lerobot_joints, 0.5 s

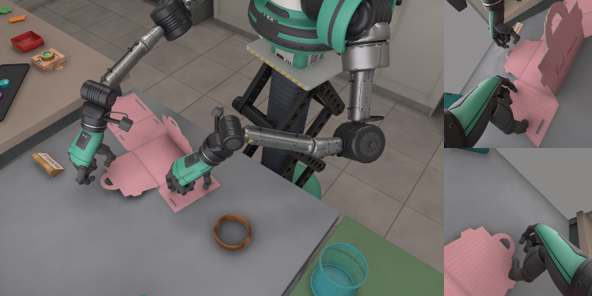R joints 72 0 -64 35 49 -60 18, 658 -8 26, -15 -3 -99, 95 27 -15, 22, tips 16 21 107, 17 73 108, 6 44 75, -10 40 66, -21 39 59. L joints 20 32 -23 108 38 -72 1, 491 160 14, 0 1 -100, -87 49 0, 45, tips 12 -6 123, 15 -90 123, 6 -43 74, -10 -40 67, -21 -39 59. Torso joints 327. Base. Camera 754 658 762, -40 -55 -73, -80 60 0
{"right_j1.pos": 72.0, "right_j2.pos": -0.4, "right_j3.pos": -63.7, "right_j4.pos": 35.0, "right_j5.pos": 49.0, "right_j6.pos": -59.9, "right_j7.pos": 18.1, "right_grip.pos": 23, "right_thumb_x.pos": 16.2, "right_thumb_y.pos": 21.1, "right_thumb_z.pos": 106.9, "right_index_x.pos": 16.8, "right_index_y.pos": 72.7, "right_index_z.pos": 107.9, "right_middle_x.pos": 6.0, "right_middle_y.pos": 43.6, "right_middle_z.pos": 74.5, "right_ring_x.pos": -10.3, "right_ring_y.pos": 40.2, "right_ring_z.pos": 65.6, "right_little_x.pos": -21.1, "right_little_y.pos": 39.3, "right_little_z.pos": 59.2, "left_j1.pos": 20.1, "left_j2.pos": 32.2, "left_j3.pos": -22.6, "left_j4.pos": 108.0, "left_j5.pos": 37.6, "left_j6.pos": -72.3, "left_j7.pos": 0.6, "left_grip.pos": 47, "left_thumb_x.pos": 11.6, "left_thumb_y.pos": -6.5, "left_thumb_z.pos": 122.6, "left_index_x.pos": 14.9, "left_index_y.pos": -89.8, "left_index_z.pos": 122.8, "left_middle_x.pos": 6.0, "left_middle_y.pos": -43.4, "left_middle_z.pos": 74.1, "left_ring_x.pos": -9.9, "left_ring_y.pos": -39.9, "left_ring_z.pos": 66.6, "left_little_x.pos": -21.0, "left_little_y.pos": -38.6, "left_little_z.pos": 59.3, "t1.pos": 327.5, "forward.pos": 0.0, "left.pos": 0.0, "turn_left.pos": 0.0}

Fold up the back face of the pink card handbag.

{"right_j1.pos": 71.9, "right_j2.pos": -2.2, "right_j3.pos": -63.5, "right_j4.pos": 31.2, "right_j5.pos": 48.9, "right_j6.pos": -57.8, "right_j7.pos": 16.7, "right_grip.pos": 23, "right_thumb_x.pos": 16.2, "right_thumb_y.pos": 21.0, "right_thumb_z.pos": 106.9, "right_index_x.pos": 16.9, "right_index_y.pos": 72.9, "right_index_z.pos": 107.9, "right_middle_x.pos": 6.0, "right_middle_y.pos": 43.6, "right_middle_z.pos": 74.9, "right_ring_x.pos": -10.4, "right_ring_y.pos": 40.2, "right_ring_z.pos": 65.5, "right_little_x.pos": -21.4, "right_little_y.pos": 39.5, "right_little_z.pos": 59.0, "left_j1.pos": 18.5, "left_j2.pos": 32.3, "left_j3.pos": -22.4, "left_j4.pos": 107.3, "left_j5.pos": 37.5, "left_j6.pos": -69.9, "left_j7.pos": -0.2, "left_grip.pos": 48, "left_thumb_x.pos": 11.8, "left_thumb_y.pos": -5.5, "left_thumb_z.pos": 122.6, "left_index_x.pos": 14.9, "left_index_y.pos": -89.3, "left_index_z.pos": 123.7, "left_middle_x.pos": 6.0, "left_middle_y.pos": -43.3, "left_middle_z.pos": 74.0, "left_ring_x.pos": -10.7, "left_ring_y.pos": -40.1, "left_ring_z.pos": 66.1, "left_little_x.pos": -20.7, "left_little_y.pos": -38.6, "left_little_z.pos": 59.2, "t1.pos": 327.0, "forward.pos": 0.1, "left.pos": 0.0, "turn_left.pos": 0.0}
